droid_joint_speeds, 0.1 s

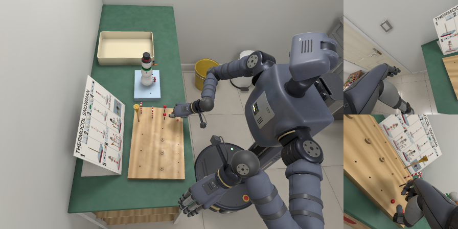R joints 23 35 -55 130 -6 -102 51, 435 -172 47, 9 -30 -95, 99 -1 10, 17, tips 17 25 106, 17 69 108, 7 44 74, -10 40 66, -22 39 60. L joints 96 69 -65 124 73 -105 70, 462 316 349, 0 0 -100, -92 -38 0, 96, tips 15 12 123, 21 -106 124, 4 -106 125, -13 -107 122, -28 -104 102. Torso joints 691. Base. Camera 619 469 1090, -12 -53 -84, -99 11 7

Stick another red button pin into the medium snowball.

[-0.10, 0.01, -0.06, -0.15, -0.11, 0.19, 0.07, 0.83, 0.000, 0.000, 0.000, 0.000, 0.000, 0.000, 0.000, 0.000, 0.000, 0.000, 0.000, 0.000, 0.000, 0.000, 0.000, 0.00, 0.00, 0.00, 0.00, 0.00, 0.01, -0.01, 0.00, 0.000, 0.000, 0.000, 0.000, 0.000, 0.000, 0.000, 0.000, 0.000, 0.000, 0.000, 0.000, 0.000, 0.000, 0.000, 0.000, 0.000, 0.000, 0.00]
